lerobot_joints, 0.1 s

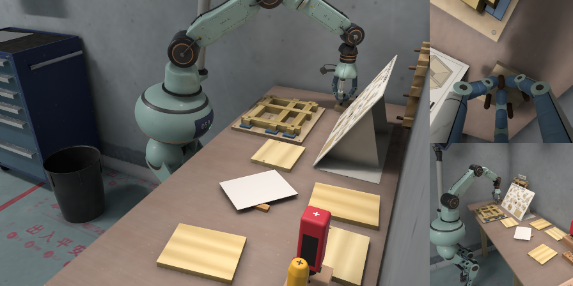R joints -26 43 71 -4 58 -62, 537 269 55, 0 0 -100, -1 100 0, 14, tips 0 -14 147, 14 8 147, -13 8 147. Torso joints 260. Base. Camera 774 -1178 620, -44 76 -48, 87 49 -2
{"j1.pos": -25.9, "j2.pos": 43.3, "j3.pos": 71.4, "j4.pos": -4.3, "j5.pos": 57.7, "j6.pos": -62.3, "grip.pos": 10, "thumb_x.pos": 0.0, "thumb_y.pos": -13.6, "thumb_z.pos": 146.8, "index_x.pos": 13.6, "index_y.pos": 8.2, "index_z.pos": 146.8, "middle_x.pos": -13.1, "middle_y.pos": 7.6, "middle_z.pos": 146.8, "t1.pos": 260.2, "forward.pos": 0.0, "left.pos": 0.0, "turn_left.pos": 0.0}

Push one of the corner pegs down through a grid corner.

{"j1.pos": -25.9, "j2.pos": 43.3, "j3.pos": 71.4, "j4.pos": -4.3, "j5.pos": 57.7, "j6.pos": -62.3, "grip.pos": 0, "thumb_x.pos": 0.0, "thumb_y.pos": -8.6, "thumb_z.pos": 146.8, "index_x.pos": 8.6, "index_y.pos": 5.1, "index_z.pos": 146.8, "middle_x.pos": -8.7, "middle_y.pos": 4.6, "middle_z.pos": 146.7, "t1.pos": 260.2, "forward.pos": 0.0, "left.pos": -0.2, "turn_left.pos": 0.0}
